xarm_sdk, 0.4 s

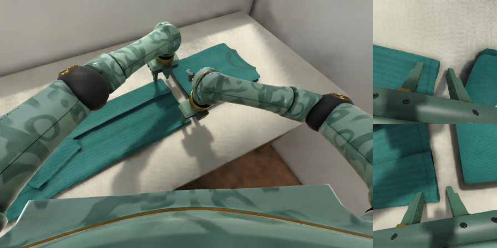R 434 -27 826, 15 24 -96, 49 -86 -13, 43. L 638 84 829, 17 24 -96, 48 -87 -13, 46. Base. Camera 148 -3 1310, 46 -2 -89, -5 -100 0
right.set_servo_cartesian([433.8, -27.1, 826.4, -172.1, -14.4, 27.7])
right.set_gripper_position(335)
left.set_servo_cartesian([638.4, 83.6, 828.7, -172.4, -15.2, 27.0])
left.set_gripper_position(353)
base.move(0.0, 0.0, 0.0)

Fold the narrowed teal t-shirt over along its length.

right.set_servo_cartesian([433.2, -27.1, 817.3, -172.1, -14.4, 27.7])
left.set_servo_cartesian([638.5, 83.7, 818.9, -172.4, -15.2, 27.0])
base.move(-0.1, 0.0, 0.0)
